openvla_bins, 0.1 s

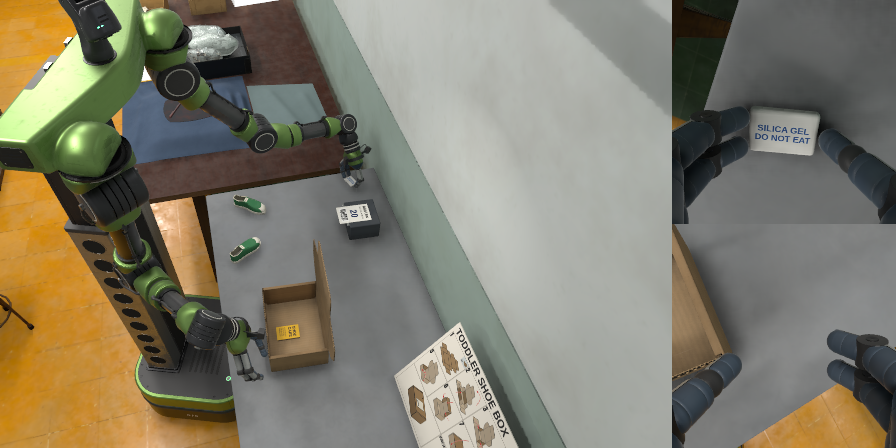R -204 373 1353, 40 76 51, -14 60 -79, 60, tips 0 -39 146, 12 38 146, -12 38 146. L 61 -178 1992, -4 62 78, 57 66 -49, 48, tips 0 33 146, 12 -32 147, -12 -32 146. Base. Camera 1444, 3 -64 -77

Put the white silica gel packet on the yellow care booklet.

128 128 128 128 128 128 121 128 128 128 128 128 128 128 128 128 128 128 128 128 128 128 79 128 127 128 128 129 128 128 129 128 128 128 128
